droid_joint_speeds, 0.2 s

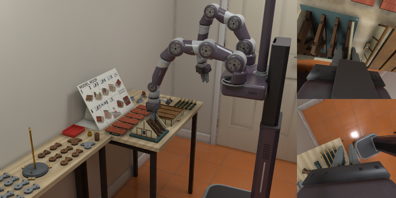R joints 6 29 28 117 -54 22 -27, 319 -283 189, -15 -29 -94, -96 28 7, 18. L joints 3 69 10 79 0 22 -7, 506 212 62, 0 0 -100, -7 -100 0, 28. Torso joints 846. Base. Camera -182 1937 948, 36 -86 -37, -92 -39 0

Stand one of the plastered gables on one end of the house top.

[0.00, 0.00, 0.00, 0.00, 0.00, 0.00, 0.00, 0.81, 0.00, 0.00, 0.00, 0.00, 0.00, 0.01, 0.00, 1.00, 0.000, 0.000, 0.000, 0.00]
